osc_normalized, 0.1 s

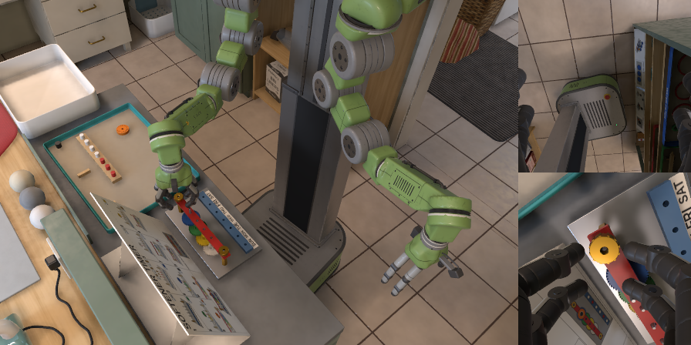R 485 -37 93, 0 0 -100, -80 60 0, 32, tips 18 -24 147, 18 24 146, -18 24 146, -18 -24 146. L 246 555 125, 0 0 -100, 96 -29 0, 126, tips 18 74 147, 18 -74 147, -18 -74 147, -18 74 147. Base. Camera 905 618 1135, -48 -42 -77, -68 73 2

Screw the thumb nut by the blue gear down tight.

[-0.022, 0.006, -0.001, 0.004, 0.002, 0.318, 0.50, 0.000, 0.000, 0.000, 0.000, 0.000, 0.000, 0.000, 0.000, 0.000, 0.000, 0.000, 0.000, 0.000, 0.000, 0.000, 0.000, 0.000, 0.000, -1.00, 0.000, 0.000, 0.000, 0.000, 0.000, 0.000, 0.000, 0.000, 0.000, 0.000, 0.000, 0.000, 0.000, 0.000, 0.000]
